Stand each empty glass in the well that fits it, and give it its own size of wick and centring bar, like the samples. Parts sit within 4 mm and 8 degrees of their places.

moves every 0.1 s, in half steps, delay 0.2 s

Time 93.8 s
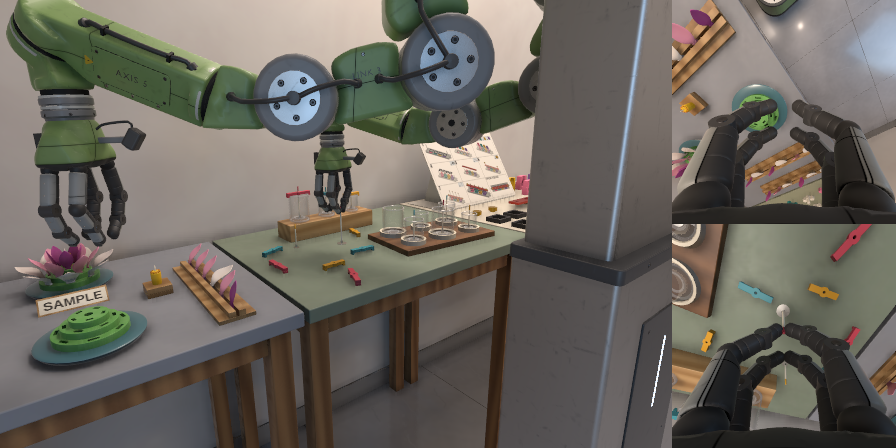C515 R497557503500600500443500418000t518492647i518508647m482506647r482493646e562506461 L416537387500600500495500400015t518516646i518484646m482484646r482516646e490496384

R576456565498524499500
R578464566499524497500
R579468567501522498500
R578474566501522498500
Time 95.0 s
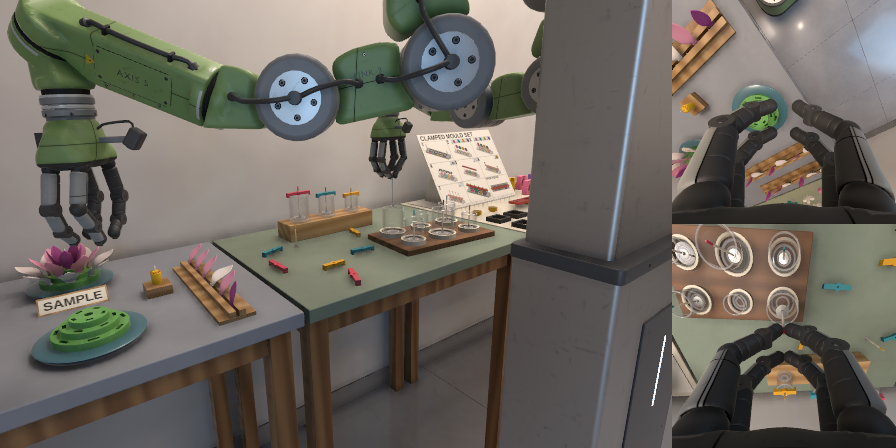C515 R535543535500600499416499446000t518492647i518508647m482506647r482493646e575499472 L416537387500600500495500400015t518516646i518484646m482484646r482516646e490496384

R503550499
R503530499
R504514497
hold
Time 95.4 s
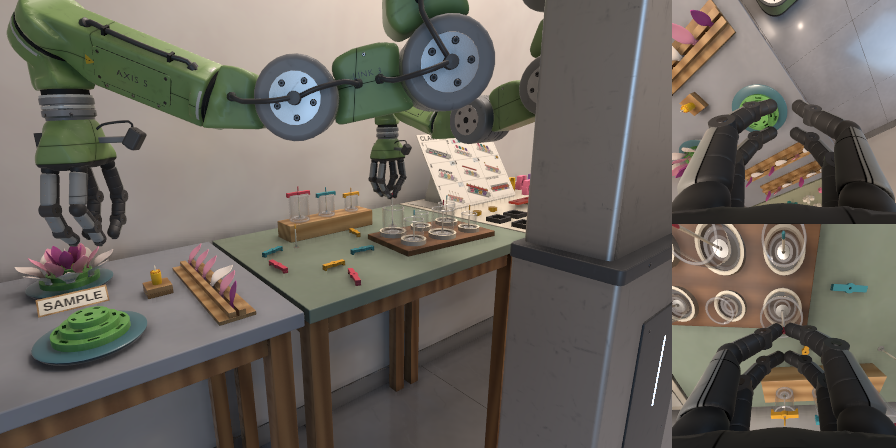C515 R534556535500600499416500446000t518492647i518508647m482506647r482493646e576507471 L416537387500600500495500400015t518516646i518484646m482484646r482516646e490496384

hold
hold
hold
hold
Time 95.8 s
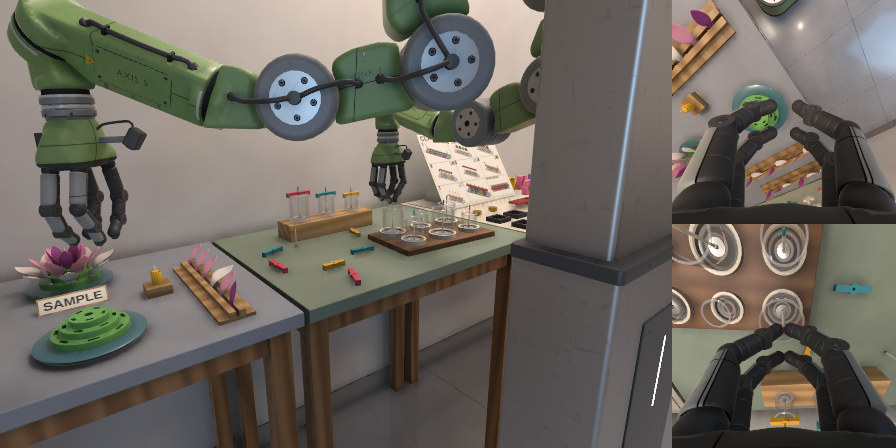C515 R535558534500600500416500446000t518492647i518508647m482506647r482493646e576508471 L416537387500600500495500400015t518516646i518484646m482484646r482516646e490496384

hold
R503500499
R504502500
hold
R503504499
R501504498
R501504498
hold
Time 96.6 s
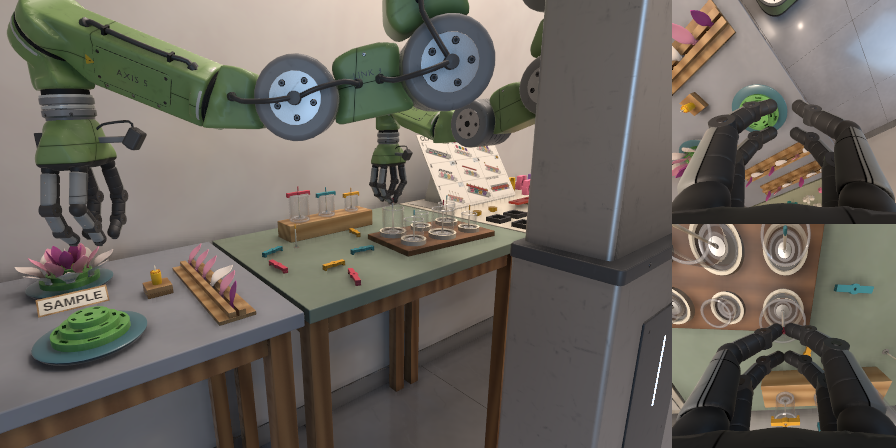C515 R535558535500600500416500446000t518492647i518508647m482506647r482493646e576508471 L416537387500600500495500400015t518516646i518484646m482484646r482516646e490496384

R503500499
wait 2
Rt500502499i500497499m500498499r500502499
Rt500501500i500499500m500499500r500501500
Rt500499500i500501500m500501500r500499500
Rt500498500i500502500m500502500r500498500
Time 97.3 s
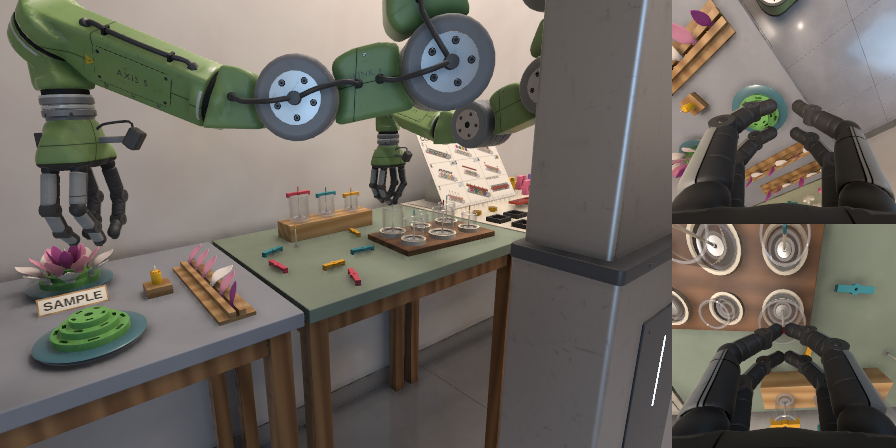C515 R535559535500600500416500446002t518491647i518509648m482507647r482492647e576508471 L416537387500600500495500400015t518516646i518484646m482484646r482516646e490496384

Rt500497500i500503500m500503500r500497500
Rt500497500i500503500m500503500r500497500
Rt500495500i500506500m500507500r500494500
Ri500504499
Rm500504500
hold
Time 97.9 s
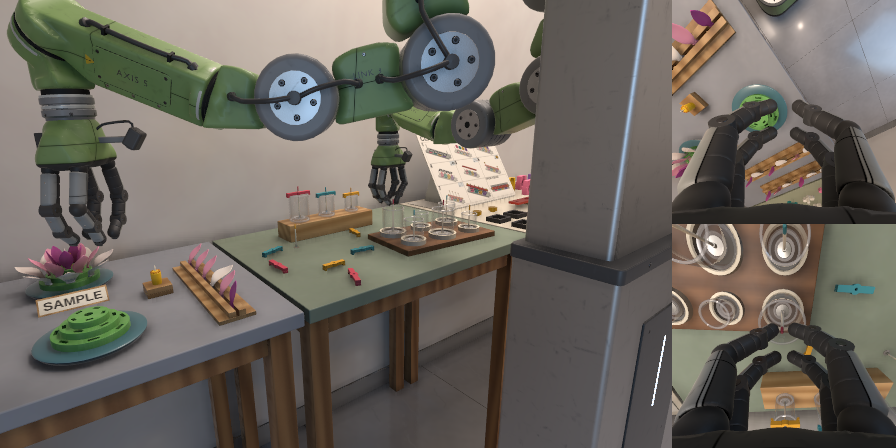C515 R535559535500600500416500446012t518486647i518514647m482512647r482488646e576508471 L416537387500600500495500400015t518516646i518484646m482484646r482516646e490496384

hold
hold
R501480498t500499500i500501500m500501500r500499500
R493462496502498501500
R464466491503494502500r500499500
